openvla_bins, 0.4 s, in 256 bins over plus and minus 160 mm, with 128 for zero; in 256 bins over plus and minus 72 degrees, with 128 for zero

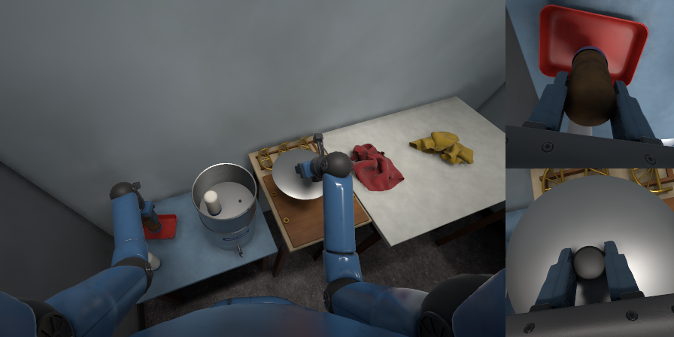R 181 -2 834, -18 2 98, 95 -26 18, 33. L -423 209 949, 0 57 82, 100 -3 2, 47. Base. Camera 1040, 0 -57 -82

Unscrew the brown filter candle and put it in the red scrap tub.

128 128 128 128 128 128 60 130 144 156 128 128 128 100 128 128 128
